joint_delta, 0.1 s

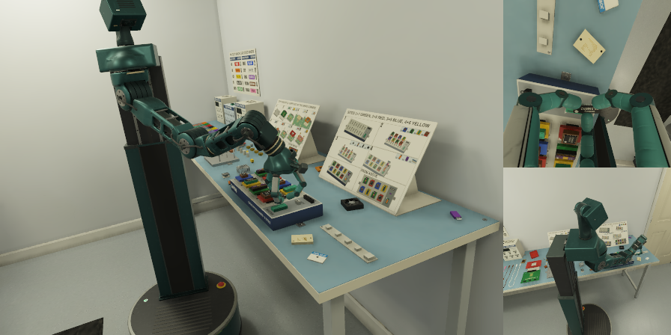R joints -40 57 56 27 -84 138, 511 427 99, 0 -2 -100, -7 -100 2, 20, tips 0 -18 135, 15 9 137, -17 10 137. Torso joints 634. Base. Camera 1373 233 509, -94 12 -32, 17 98 -11

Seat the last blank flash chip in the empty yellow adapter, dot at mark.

R501503493500503498485t500501499i497498499m505497498 B469501476
